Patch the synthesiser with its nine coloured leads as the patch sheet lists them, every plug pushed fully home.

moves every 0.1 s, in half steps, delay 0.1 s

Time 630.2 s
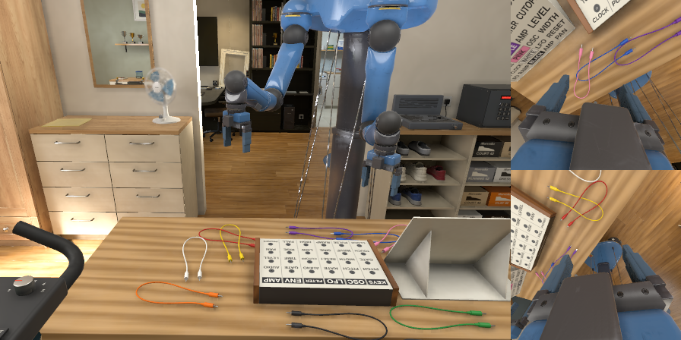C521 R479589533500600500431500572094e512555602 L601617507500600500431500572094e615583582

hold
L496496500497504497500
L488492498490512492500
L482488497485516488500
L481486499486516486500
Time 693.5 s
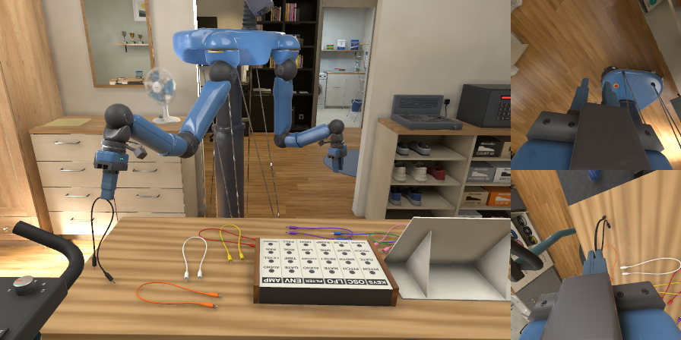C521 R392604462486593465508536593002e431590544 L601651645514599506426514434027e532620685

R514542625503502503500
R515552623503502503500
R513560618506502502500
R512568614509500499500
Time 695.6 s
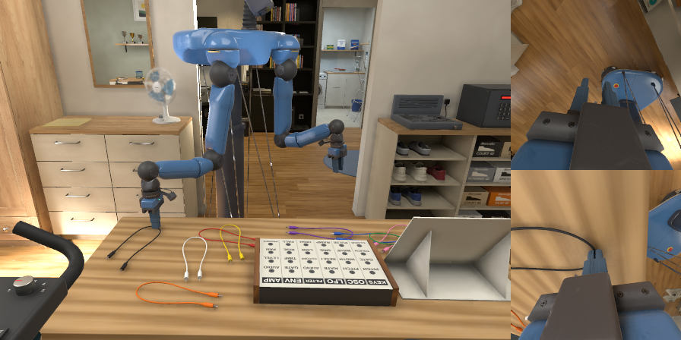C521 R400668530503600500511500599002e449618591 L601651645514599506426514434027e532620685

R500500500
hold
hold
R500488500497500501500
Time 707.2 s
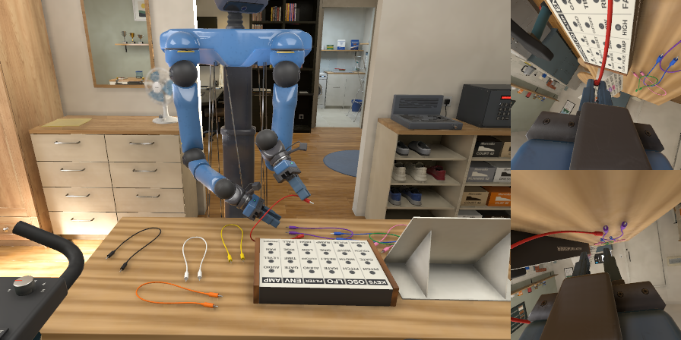C521 R518654517585550484518500598028e428619595 L537615487554566448542533585010e522617584

hold
hold
hold
R512512496499492502490
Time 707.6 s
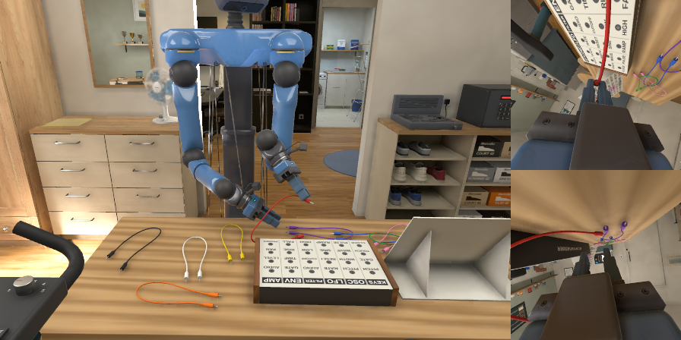C521 R518654516585550484518500598028e428619595 L537615487554566448542533585010e522617584

R525528490500482504500
R542536486500470506500
R553540486500458506500
R552530492501456503500
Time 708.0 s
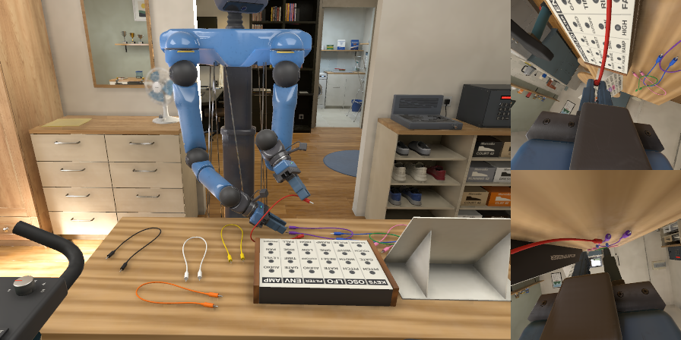C521 R525660514585553499501501600022e433616586 L536615487554566448542533585010e522617584

R546512498503458499500
R539502504501462496500
R532504506501472496500
R522510509501484498500
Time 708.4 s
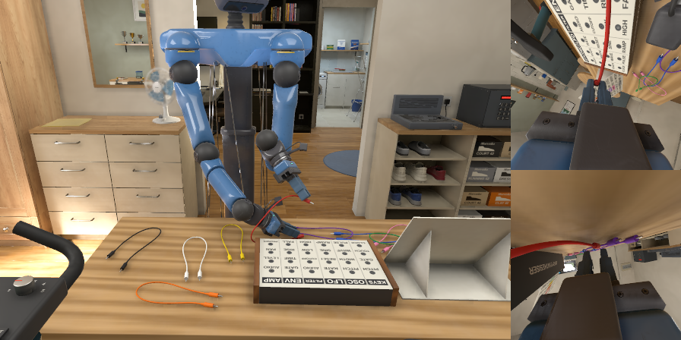C521 R535663514582551525470500596018e447604564 L537615486554566448542533585010e522617584

R514514508500492500500
R506516507
R503512503
R501510503500500500482
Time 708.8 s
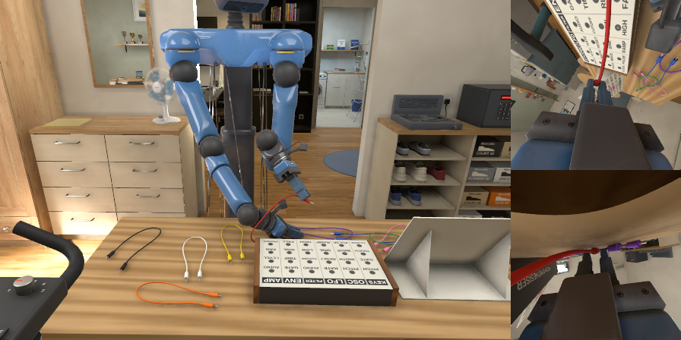C521 R538666515581550530465500594018e453595556 L537615487554566448542533585010e522617584

R500504500
hold
hold
hold
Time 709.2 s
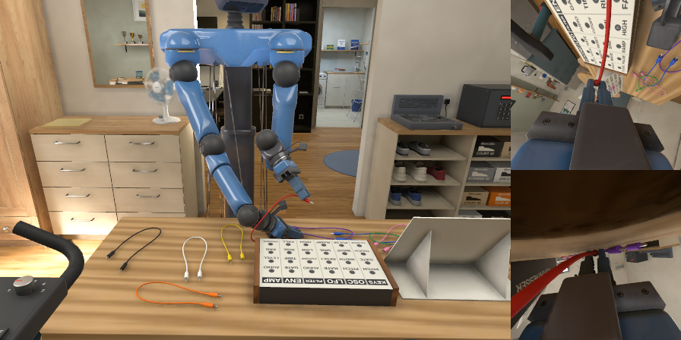C521 R538666515581550530465500594011e454593554 L536615487554566448542533585010e522617584

hold
hold
hold
hold
R503488497
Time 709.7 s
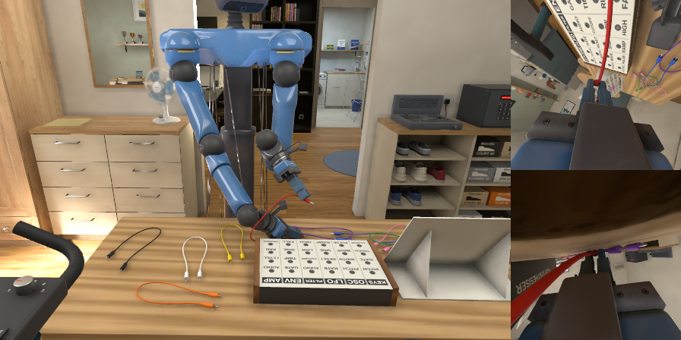C521 R538666515581550530465500594010e454593554 L537615487554566448542533585010e522617584

R504472495 L502498501
R498452495494498500500 L504486501497502501500
R491438495489496500500 L507472503495502502500
R477436483473494503500 L521474506490504505500
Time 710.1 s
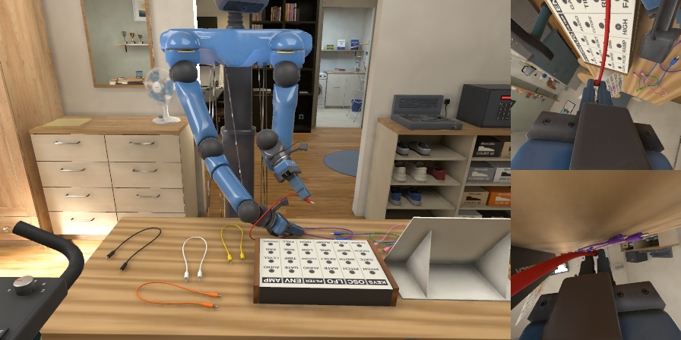C521 R538661514581551530465502593010e451599559 L537614487553566447542534584009e522617584

R458442465450488507500 L540488509480508507500
R442448450436484512500 L541506509477508509500
R433450440428484515500 L527522508485506507500
R428450436425486518500 L513526505492502503500
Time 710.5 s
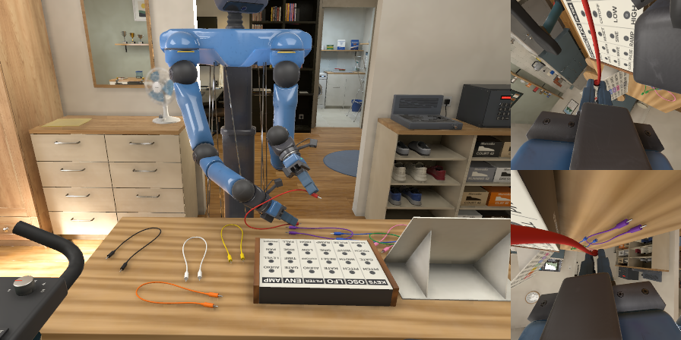C521 R529648507576563517456530585010e445606566 L544611488547561437544546577009e525619592

R425448433425488523500 L503516503
R425446433428490526500
R426444435432494528500
R437448446441496525500
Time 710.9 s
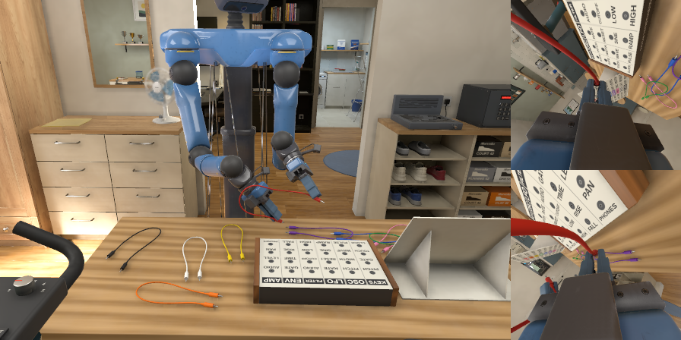C521 R513636493564575484442561553010e439610571 L545615489546560434544549575009e526619597

R455462461459496519500
R472476477476498512500
R488490491
R497496497497500501500
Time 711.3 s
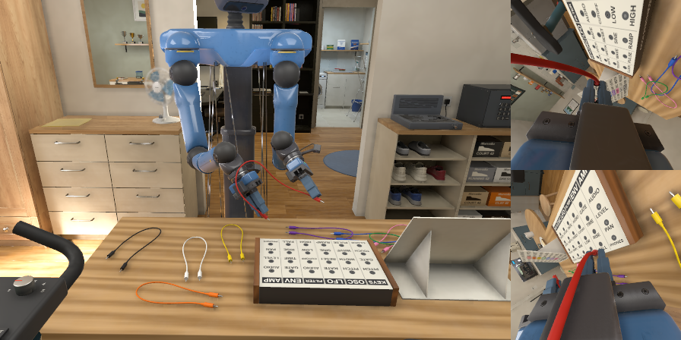C521 R502628484554574461431566531010e437612574 L545615489546560434544549575009e526619596

R500500500
hold
hold
hold
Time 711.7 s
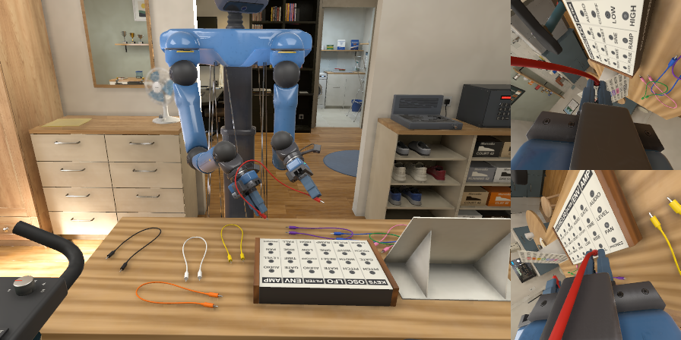C521 R502627484553574460431566530010e437612574 L545615489546560434544549575009e526619596

B500502500
B500507500
B500516500
B500525501
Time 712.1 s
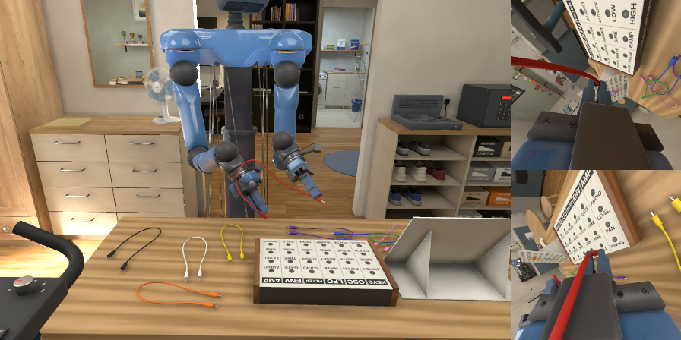C521 R503627484554574460431566530010e438612574 L547615489546560434544549575009e527619596

B500534501
B500541501
B500546500
B499551500
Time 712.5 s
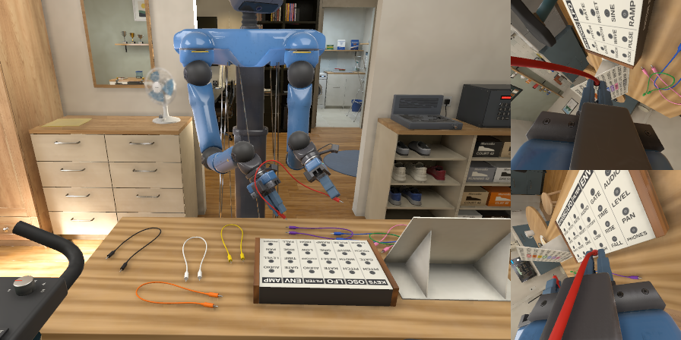C521 R520627484554574460431566530010e452612574 L564615489546560434543549575010e541619596

B499554501
B500556501
B500556501
B500556501
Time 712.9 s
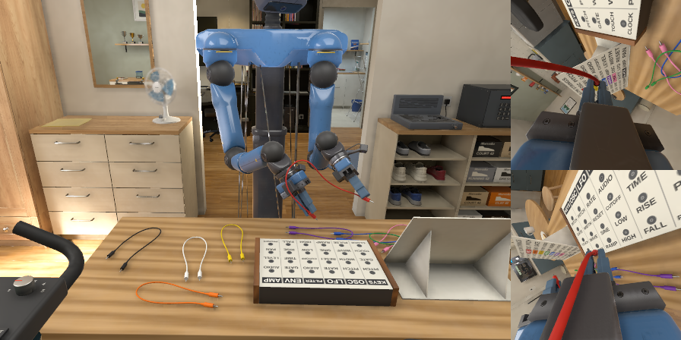C521 R544627484554574460431566530010e476612574 L588615489546560434543549575010e565619597

B500554501
B500550501
B500546501
B500540500
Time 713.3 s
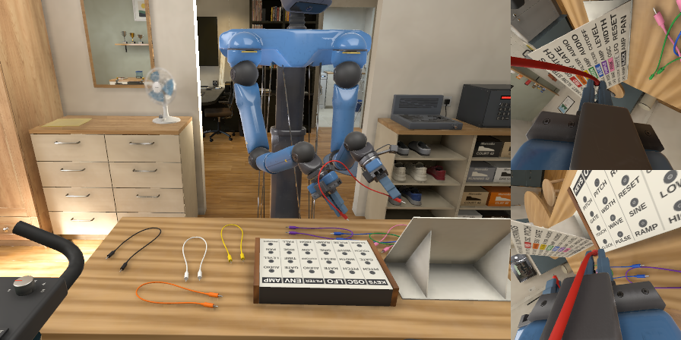C521 R569628484554574460431566529010e500612574 L613615490546560435543549576010e589619597

B500533500
B500525501
B500516501
B500507500
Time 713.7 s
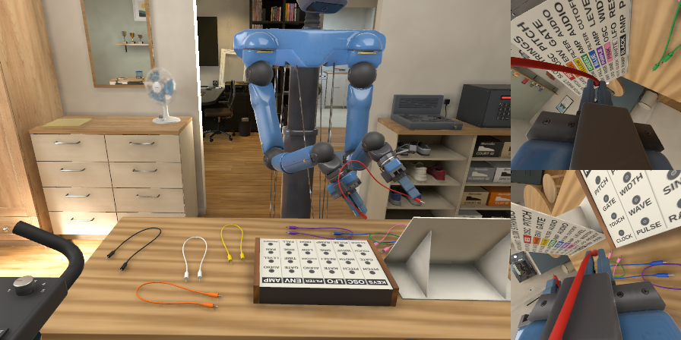C521 R583627484554575460430566529010e516612574 L627615490546560435543549576010e605619597

hold
hold
hold
hold
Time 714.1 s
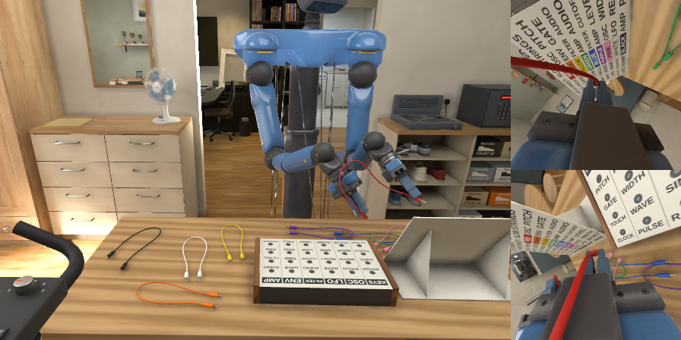C521 R582627484554574460431566529010e517612574 L626615490547560435543549576010e606619597

L504500500
hold
hold
hold
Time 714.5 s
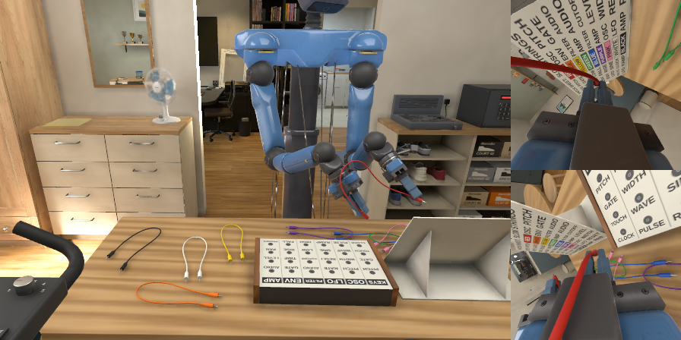C521 R583627484554574460431566529010e517612574 L627615490546560435543549576010e606619597

R493504485495494509500 L488506493498496510500
R488508463487488518500 L477514483497490525500
R480514435480478531500 L462524471497480542500
R469518413475468542500 L447530460498472557500
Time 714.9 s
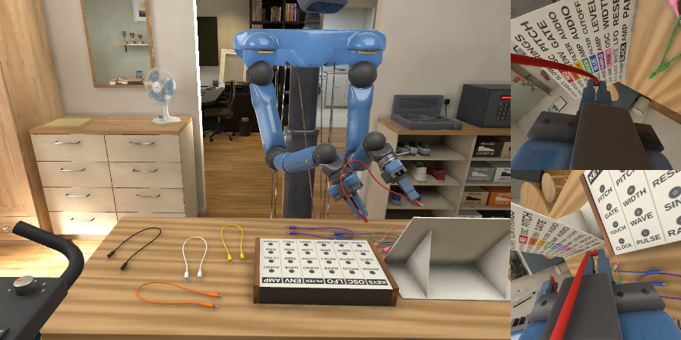C521 R581629479549576459423560520010e518610572 L623617487542565436532555577009e606619595

R460516403473460549500 L435534456499466564500
R453512403472456556500 L430534454502462567500
R448510407476454557500 L425532454507458567500
R447516420481456555500 L426530457512456564500
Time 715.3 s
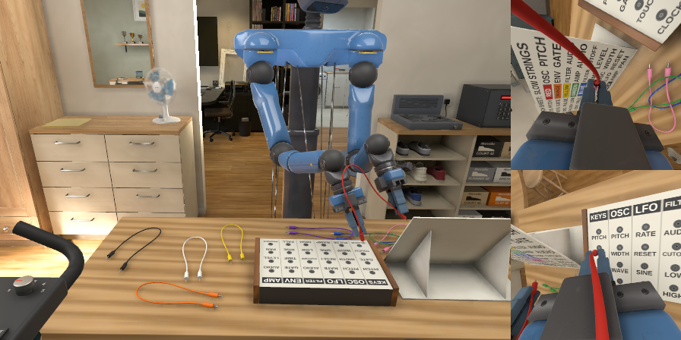C521 R572632458531584455405527483010e522601558 L609625477523581446481559579009e604616581

R461534445487468540500 L431526463514456559500
R477552470493482523500 L437522468516458553500
R491550490496492509500 L452514475513466539500
R497536501 L469506486510478523500
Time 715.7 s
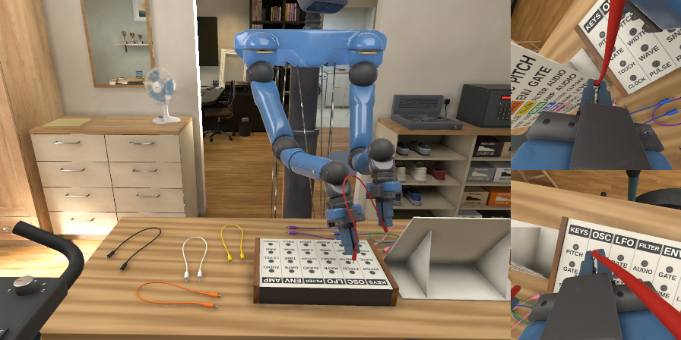C521 R565641447519587454408500462010e524593548 L594631469502591459436533570009e602610567

R500518504 L484502496506490513500
hold
hold
hold
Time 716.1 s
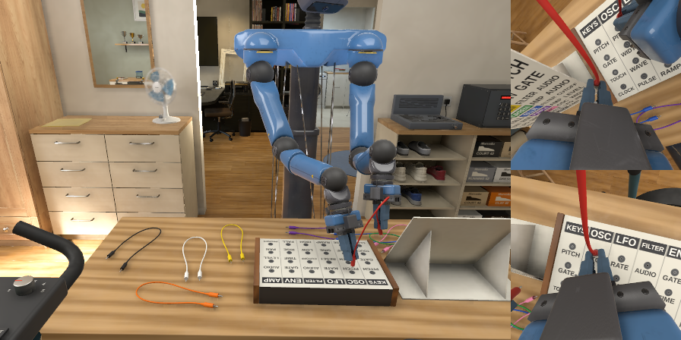C521 R565645447519586454408500462010e524593549 L591631468497593463429525566010e602607563

hold
hold
hold
hold
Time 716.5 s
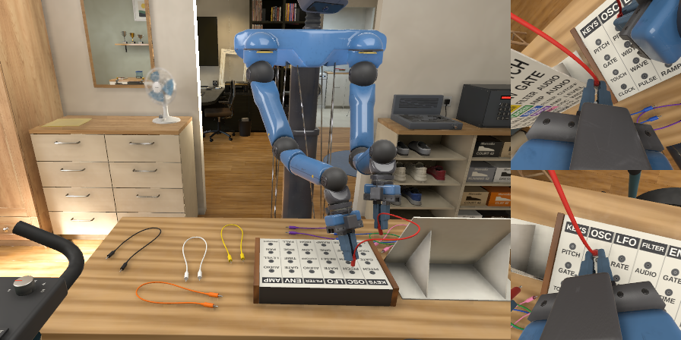C521 R565645447519587454408500462010e524593549 L591631468497593462429525566010e602607563

hold
hold
hold
R500506500
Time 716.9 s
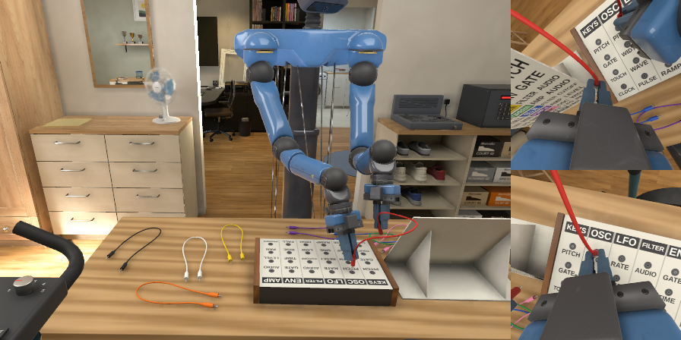C521 R565645447519587454408500462010e524593549 L591631468497593462429525566009e602607563

R500512500
R500512500
R500510500
R500510500
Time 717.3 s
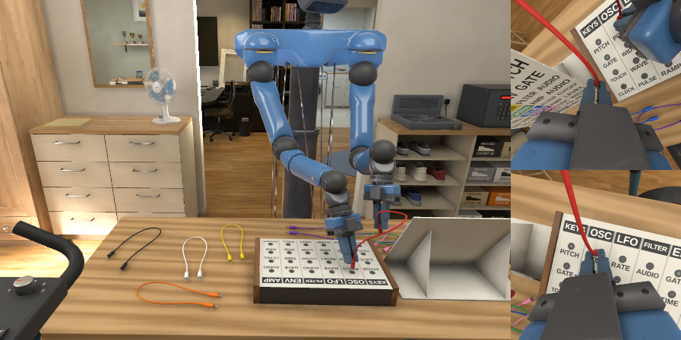C521 R565647447519587454408500462010e524593549 L591631468497593462429525566009e602607563

R500510500
hold
R498504499502500501500
hold
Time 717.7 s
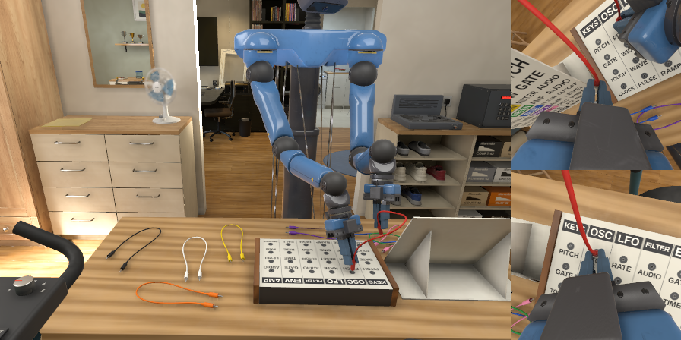C521 R565648447519586454408500462010e524593548 L591631468497593462429525566009e602607563

hold
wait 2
R499510502
R499514502
R499520502
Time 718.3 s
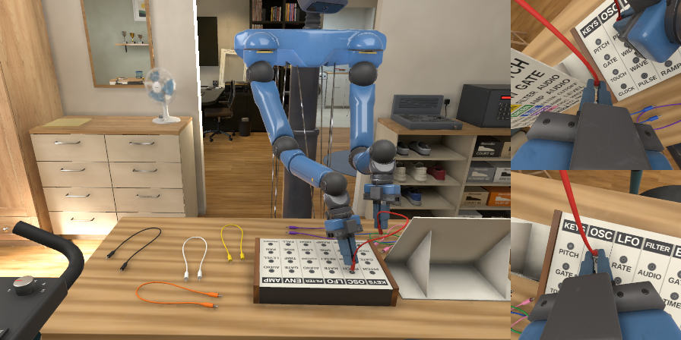C521 R565648447520587454408500462010e524593548 L591631468497593462429525566009e602607563

R497522503
R496528505
R496534505
R495534507
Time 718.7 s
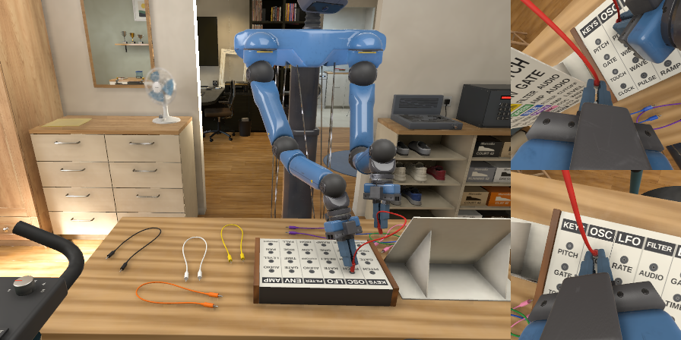C521 R565650447520586453408500462010e524593549 L591631468497593462429525566009e602607563

R495530507
R497530507
hold
hold
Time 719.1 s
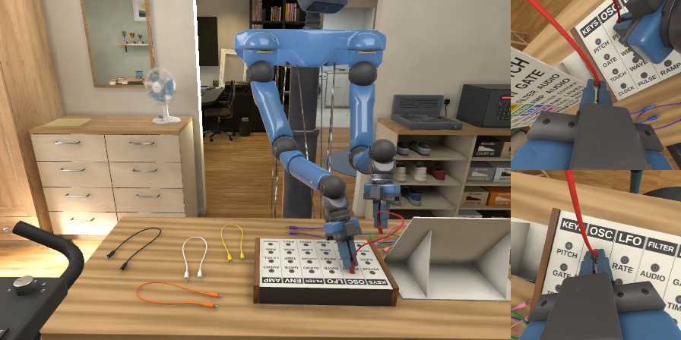C521 R565651447520585452408500462010e524594549 L591631468497593462429525566009e602607563

R495534507
R495538509
R495540509
R495542509
hold
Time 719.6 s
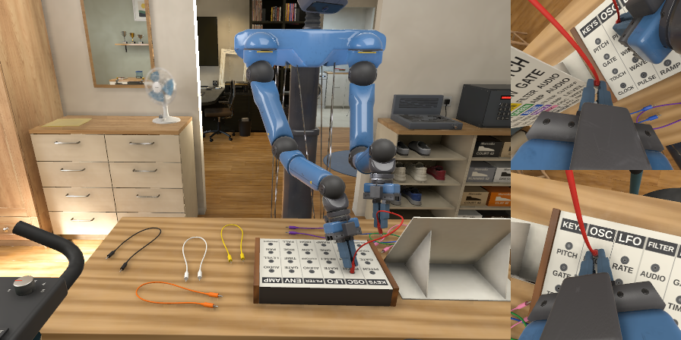C521 R565651447520585451408500462010e524594549 L591631469497592462429525566010e602607563

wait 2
R494546511
R494550511
R493554512
R493556512
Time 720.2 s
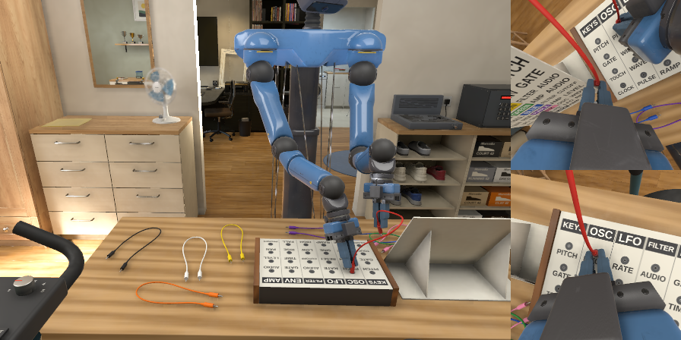C521 R565651447521584450408500462010e524594549 L591631469497592462429525566010e602607563

hold
hold
hold
R495528507
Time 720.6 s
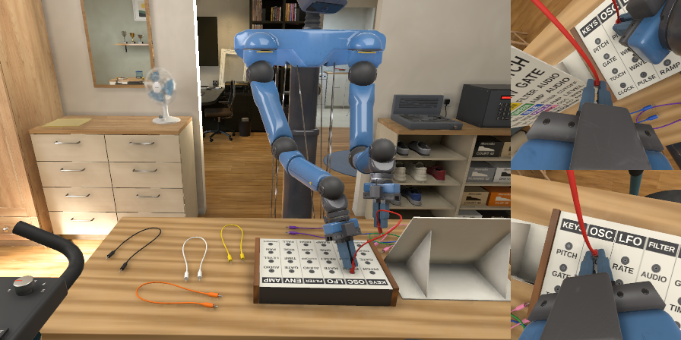C521 R565651447521584449408500462010e523594550 L591631469497592462429525566010e602607563

R497506501513500505511
R500500500
hold
hold
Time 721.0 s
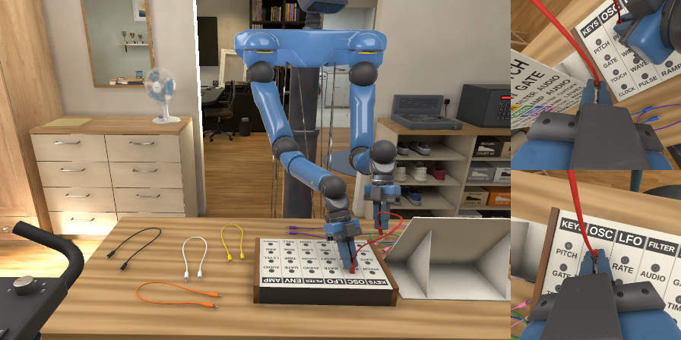C521 R565651447520586453408500461010e524594549 L591631468497593463429525566010e602608563

hold
hold
R500496500
R498480506
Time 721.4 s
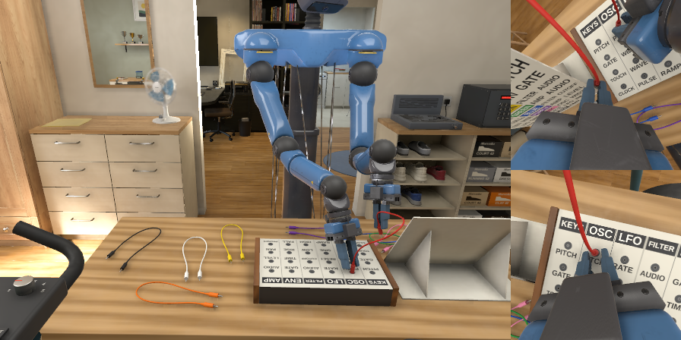C521 R565651447519587454408500462021e524593548 L591631468497593462429525566010e602607563

R495458513500500500507 L498498499500498500500
R488430525 L492494486498488506500
R479412537 L484490468495474513500
R456424541504502501500 L473484447491456522500
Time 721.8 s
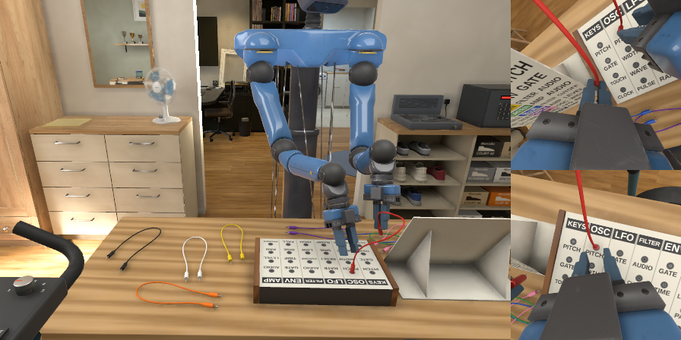C521 R563639451519587454408500462028e523596551 L590630465497592461424523561010e602607562

R435448535507506503500 L463482428489442530500
R435478520510508502500 L457498422489438534500
R448500506510506502500 L459522429491444535500
R470506499 L476554457493466523500
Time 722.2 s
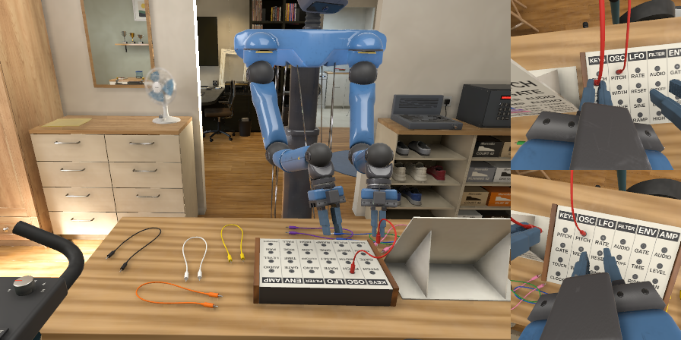C521 R551630457516589458406501466028e518600555 L582629450495588453403506522009e599601554

L494576487
L500568504
R501500503 L502544507
R499500502 L500522504
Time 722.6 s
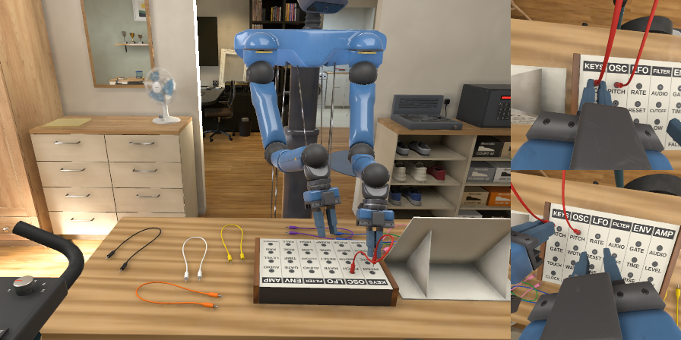C521 R549631457516590459406501466028e517600554 L580643447494587451401500513009e598600554

hold
hold
hold
hold
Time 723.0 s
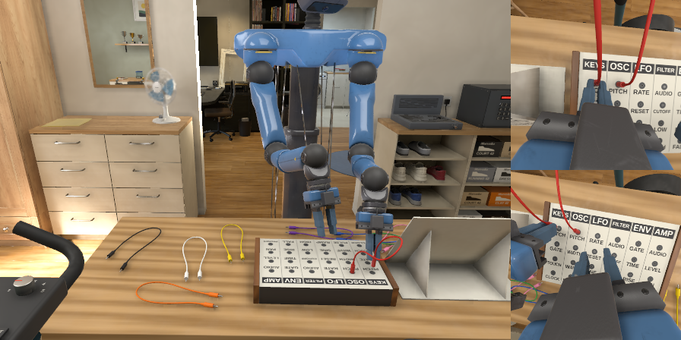C521 R549631457516590459406501466028e517600554 L580645447494587451401500513009e598601554

hold
hold
hold
hold
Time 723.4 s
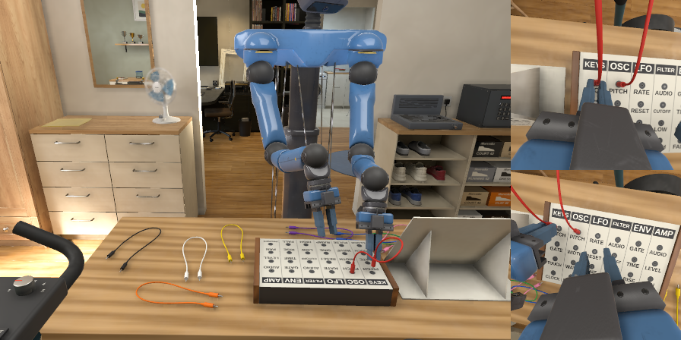C521 R549631457516590459406501466028e517600554 L580645447494587451401500513010e598601554

hold
hold
L501504503
L501508503
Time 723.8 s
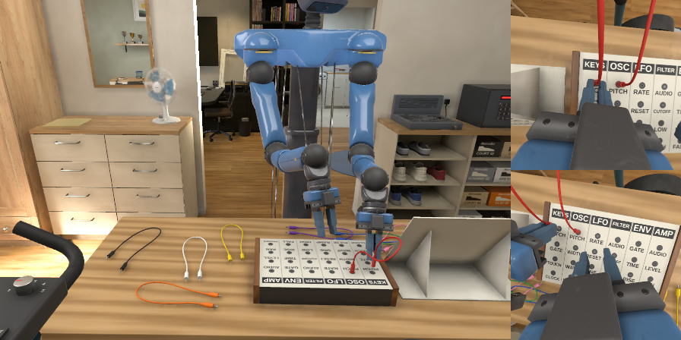C521 R549631457516590459406501466028e517600554 L580645447494587451401500513010e598601554

L501510503
L500508500
L500508500
L500508500
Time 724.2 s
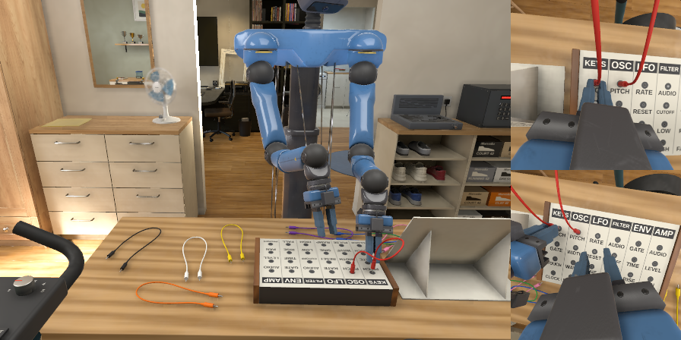C521 R549631457516590459406501466028e517600554 L581647447494587451401500513010e598601555

L500508500
L499508502
L499506502
hold
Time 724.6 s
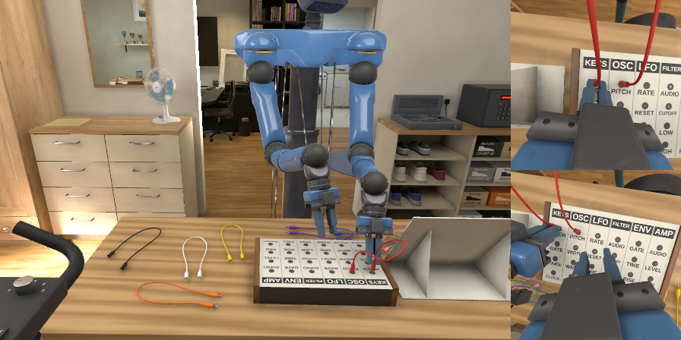C521 R549631457516590459406501466028e517600554 L581648447494587450401500513010e598601555

hold
hold
L500512500
L499518502
L500524504
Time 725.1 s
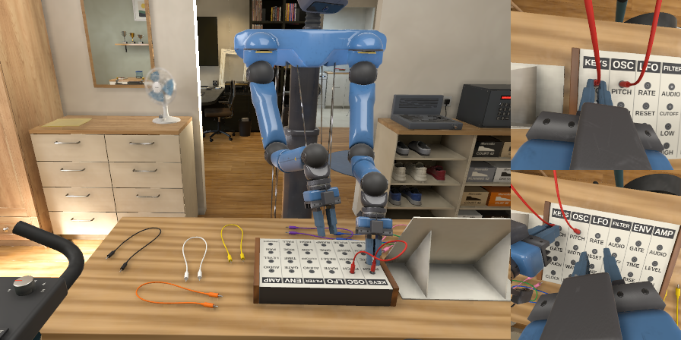C521 R549631457516590459406501466028e517600554 L581649447494587450401500513010e598601555

L500530504
L502536507
L501540509
L501540509
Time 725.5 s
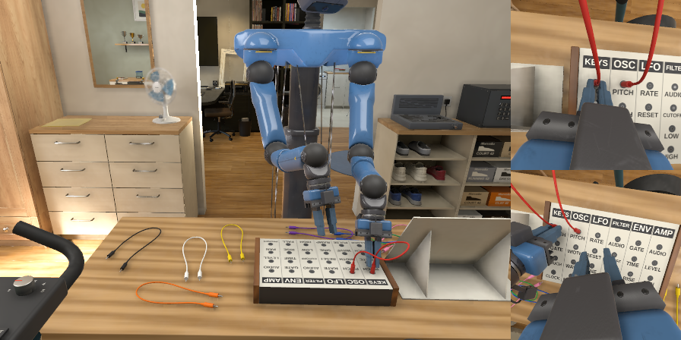C521 R549630458516590459406501466028e517600555 L581651447493585448401500513010e598602556

L500544511
hold
hold
hold
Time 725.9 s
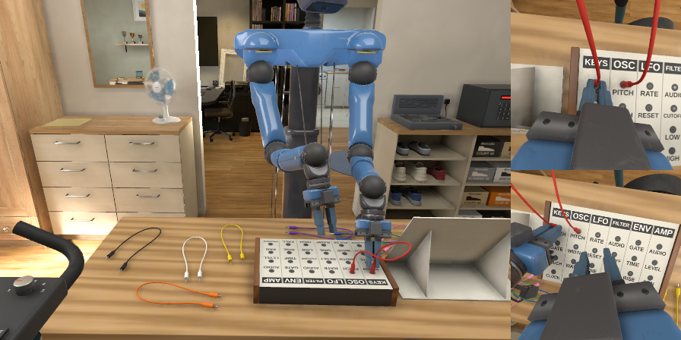C521 R549630458516590459406501466028e517600555 L581651447494584446401500513010e598603557

L500522504
L499504502511500498511
L500500500509500499500
hold
